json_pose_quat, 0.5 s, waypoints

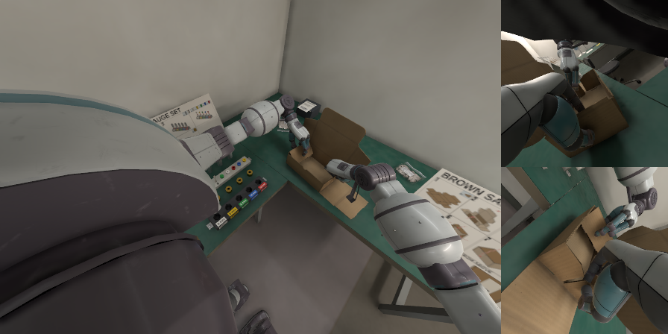R 716 125 851, 47 -4 -88, 8 100 0, 0, tips 24 47 133, 28 65 135, 9 56 79. L 703 337 859, -2 -34 -94, 8 94 -34, 21, tips 22 -30 153, 23 -85 154, 9 -57 81. Base. Camera 106 55 1515, 40 46 -79, 75 -66 0
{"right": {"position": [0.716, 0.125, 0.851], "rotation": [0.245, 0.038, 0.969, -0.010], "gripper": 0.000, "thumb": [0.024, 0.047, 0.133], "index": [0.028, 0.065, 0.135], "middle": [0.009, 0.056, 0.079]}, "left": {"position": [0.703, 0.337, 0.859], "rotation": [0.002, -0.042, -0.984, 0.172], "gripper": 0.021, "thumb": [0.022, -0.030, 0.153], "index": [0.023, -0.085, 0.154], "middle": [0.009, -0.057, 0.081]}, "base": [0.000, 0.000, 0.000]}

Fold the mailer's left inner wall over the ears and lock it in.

{"right": {"position": [0.717, 0.127, 0.849], "rotation": [0.244, 0.037, 0.969, -0.011], "thumb": [0.027, 0.067, 0.122], "index": [0.032, 0.046, 0.121], "middle": [0.009, 0.055, 0.079]}, "left": {"position": [0.701, 0.325, 0.834], "rotation": [0.009, -0.041, -0.984, 0.173], "gripper": 0.012, "thumb": [0.022, -0.033, 0.153], "index": [0.023, -0.086, 0.155], "middle": [0.009, -0.054, 0.086]}}
